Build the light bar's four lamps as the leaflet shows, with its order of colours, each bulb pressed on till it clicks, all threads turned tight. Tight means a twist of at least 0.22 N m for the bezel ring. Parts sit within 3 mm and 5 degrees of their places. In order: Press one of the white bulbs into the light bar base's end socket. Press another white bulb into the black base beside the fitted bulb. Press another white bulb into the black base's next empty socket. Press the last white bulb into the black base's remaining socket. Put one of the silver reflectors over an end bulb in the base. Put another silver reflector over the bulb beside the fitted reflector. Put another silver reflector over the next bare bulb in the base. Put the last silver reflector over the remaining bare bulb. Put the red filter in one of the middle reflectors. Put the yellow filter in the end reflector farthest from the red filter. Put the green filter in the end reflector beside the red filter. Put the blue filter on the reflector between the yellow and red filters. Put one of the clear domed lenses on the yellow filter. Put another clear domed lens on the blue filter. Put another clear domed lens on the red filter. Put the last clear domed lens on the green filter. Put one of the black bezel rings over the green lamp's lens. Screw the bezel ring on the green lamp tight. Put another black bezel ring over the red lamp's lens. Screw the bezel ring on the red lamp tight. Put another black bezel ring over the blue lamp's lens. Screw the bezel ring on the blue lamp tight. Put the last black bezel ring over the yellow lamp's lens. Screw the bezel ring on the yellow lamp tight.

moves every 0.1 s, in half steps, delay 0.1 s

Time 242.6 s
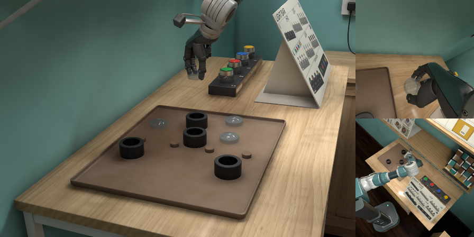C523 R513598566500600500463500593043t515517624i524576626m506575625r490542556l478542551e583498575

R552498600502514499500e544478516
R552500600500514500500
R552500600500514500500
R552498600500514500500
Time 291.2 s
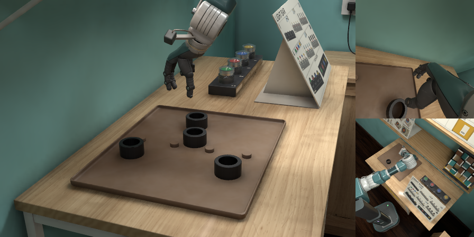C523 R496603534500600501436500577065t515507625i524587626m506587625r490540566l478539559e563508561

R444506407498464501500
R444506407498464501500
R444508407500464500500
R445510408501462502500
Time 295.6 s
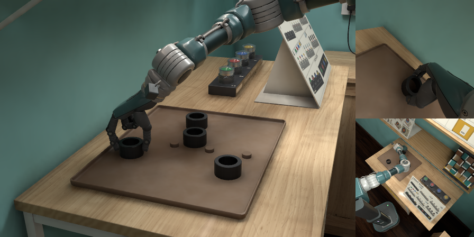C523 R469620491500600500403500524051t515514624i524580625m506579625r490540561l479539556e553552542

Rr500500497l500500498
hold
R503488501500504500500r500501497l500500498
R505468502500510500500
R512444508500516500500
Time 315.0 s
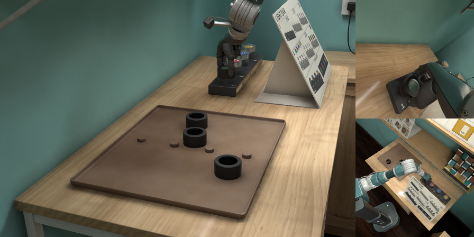C523 R535607598499600500483500598052t514511624i524579625m506578625r490540560l479540554e584488570

R504500498499552498500
R504500498501528497500
Rt505512499r500501498l500501498
R502500499500502500500
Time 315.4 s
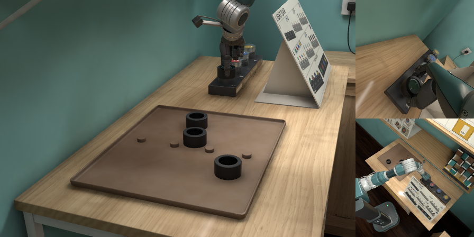C523 R535607598500600500510500599052t513511624i524579625m506579625r490541558l478541553e581491570

hold
Rt506512499i498495499r499502499
R503498501501524502500t507517498i498493499m500493498
R503498501501568502500t507521498i498491499m499492498
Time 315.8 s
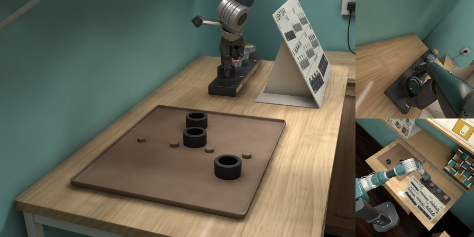C523 R535607598500600500512500599052t513511624i524578625m506578625r490543556l478541551e581491570

R503500501500576500500
R502500499499546498500
Rt511522497
Rt513522497
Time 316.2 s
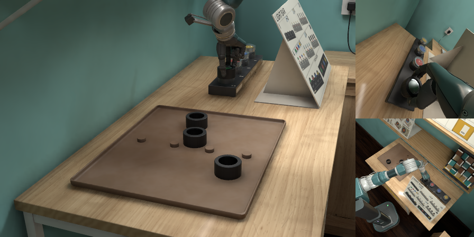C523 R535607598500600499547500588051t510512624i524577625m506578625r489543556l478541551e578495570

hold
Rt506511500i499496500m500496500
Rt499500500i500499500m501500500
Rt499499500i500501500m500501500
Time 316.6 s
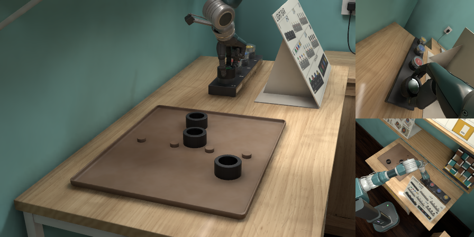C523 R535607598500600499548501588052t511511624i524578625m506578625r489543556l478541551e578496570

Rt500499500m500502500
Rt501499500i500503500m500503500
Rt501498500i500503500m500503500
Rt503495500i500508500m500507500r500498504l500499503
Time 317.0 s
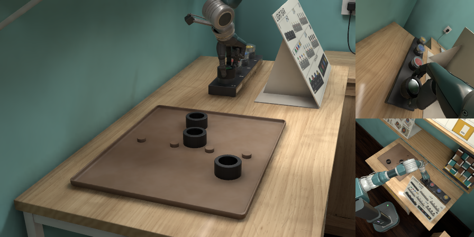C523 R536608598500600499548500587057t509508624i524580625m506580625r489543556l478541551e578496570

Rt505495500r500499503
Rt504498500r500498507l501498506
Rt503501500i499501500r500500504
R502488499r500500504l500500503
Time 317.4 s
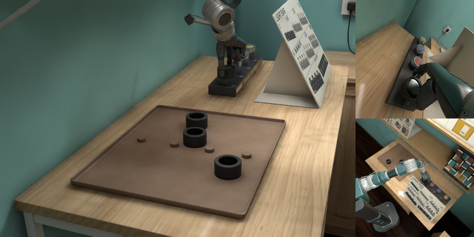C523 R535608598500600499549500587068t514504624i524587625m506587625r490541561l478539556e578496570

R502472499r500500502l500500502
R502460490503494501500r500500502
R500458474503482501500
R498466451500470500500r500500501l501500501e520476500
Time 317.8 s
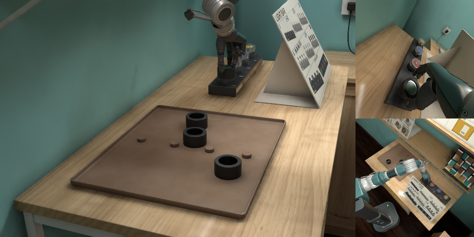C523 R535602597500600500546500589067t515505624i523587625m506587625r490541564l478539559e581491570

R495478428500464500500r500499501
R492490412500462500500
R491496404500462500500r500499501
R490502402500462500500
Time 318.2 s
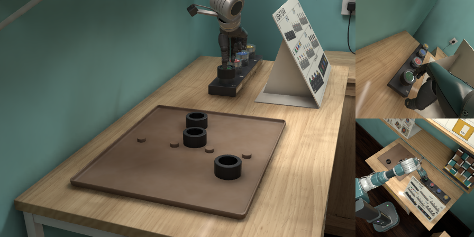C523 R534598582500600500521500598066t515505624i523587625m506587625r490541565l479539559e583487568

R493506403500462500500
R494508405500464500500
R493506403498464501500
R493506403498462501500
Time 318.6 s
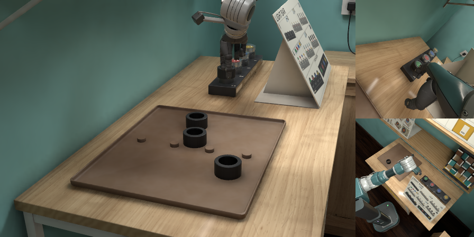C523 R532599562500600501495499600066t515505624i523587625m506587625r490540566l479539559e579489567

R493508403500462500500
R493508403500462500500
R491508404500462500500
R492506405500462500500
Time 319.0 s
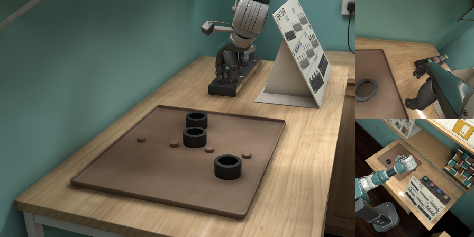C523 R530601542500600500468500595066t515505624i523587625m506587625r490540566l479539559e572495565

R494508405498462501500
R495508404498462501500
R494506405500464500500
R494506405500464500500
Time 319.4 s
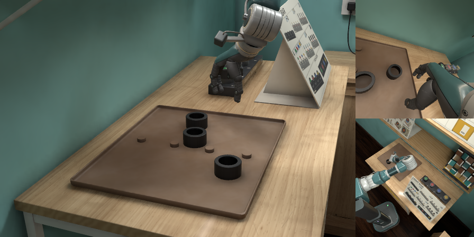C523 R529602522500600500443500582066t515505624i523587625m506587625r490540566l479539559e565506563

R494508405500462500500
R494508405498462501500
R494506405498462501500
R494506405501462502500
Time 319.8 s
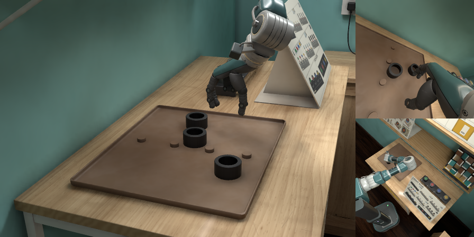C523 R527604502500600500423500564066t515505624i523587625m506587625r490540566l479539559e559522559

R494508405501462502500
R494510405498462501500
R494512407498462501500
R496516410500464500500
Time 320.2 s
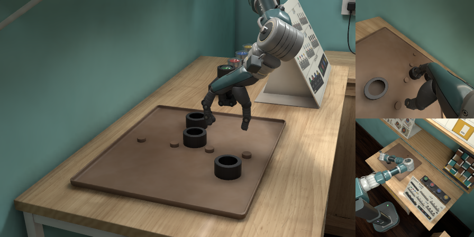C523 R525606483500600500409500541066t515505624i523587625m506587625r490540566l479539559e555539552

R495522417500464500500e488550462
R496526436498468501500e493530473
R500528459499474503500
R502524480498482501500
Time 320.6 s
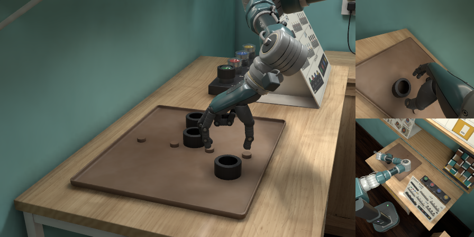C523 R523611467501600500401500517066t515505624i523587625m506587625r490540566l479539559e553549545

hold
hold
R504498500
hold
